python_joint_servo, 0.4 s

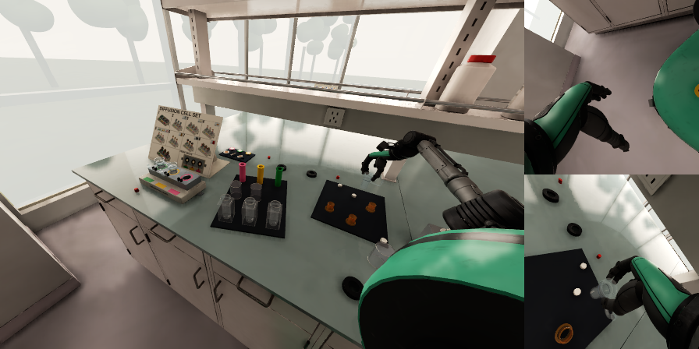R joints 17 75 13 48 75 -63 -21, 398 -781 965, 0 0 -100, 91 -42 0, 35, tips 15 21 124, 24 72 125, 7 71 125, -10 41 58, -21 40 53. L joints -24 9 0 59 3 0 -4, 131 312 419, -13 16 -98, -99 7 14, 96, tips 15 12 123, 21 -106 124, 4 -106 125, -13 -107 122, -28 -104 102. Torso joints 269. Base. Head -32 28. Camera 121 -48 1344, 70 -47 -54, -53 -85 5
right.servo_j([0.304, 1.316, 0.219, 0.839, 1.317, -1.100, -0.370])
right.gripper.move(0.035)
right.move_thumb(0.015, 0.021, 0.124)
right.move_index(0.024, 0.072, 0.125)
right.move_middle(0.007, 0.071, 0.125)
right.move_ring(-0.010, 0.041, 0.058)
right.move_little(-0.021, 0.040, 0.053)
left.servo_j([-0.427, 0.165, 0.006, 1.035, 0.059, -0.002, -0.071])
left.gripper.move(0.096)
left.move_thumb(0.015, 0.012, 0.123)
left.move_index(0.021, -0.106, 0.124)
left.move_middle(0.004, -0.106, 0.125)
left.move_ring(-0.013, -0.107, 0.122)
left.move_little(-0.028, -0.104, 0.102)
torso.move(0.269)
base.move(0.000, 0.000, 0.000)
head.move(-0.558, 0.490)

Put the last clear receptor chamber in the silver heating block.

right.servo_j([0.749, 1.284, -0.085, 0.734, 1.183, -1.147, -0.344])
right.gripper.move(0.020)
right.move_thumb(0.016, 0.038, 0.121)
right.move_index(0.023, 0.063, 0.123)
right.move_middle(0.006, 0.064, 0.123)
right.move_ring(-0.011, 0.042, 0.056)
right.move_little(-0.021, 0.041, 0.051)
left.servo_j([-0.428, 0.165, 0.006, 1.035, 0.060, 0.000, -0.071])
